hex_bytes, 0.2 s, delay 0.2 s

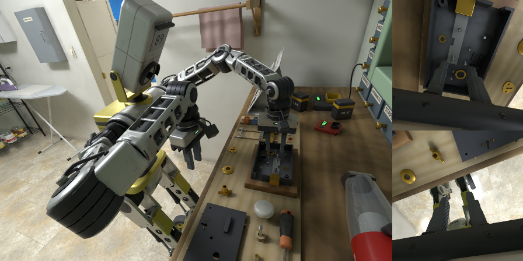R -58 380 453, 0 100 0, -52 0 -86, 30. L 210 441 552, 0 100 -2, -92 1 38, 33. Base. Camera 539, -7 52 85, 99 14 0

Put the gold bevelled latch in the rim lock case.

800800800800800800BB057A84680C8097ED81BBE1800800800
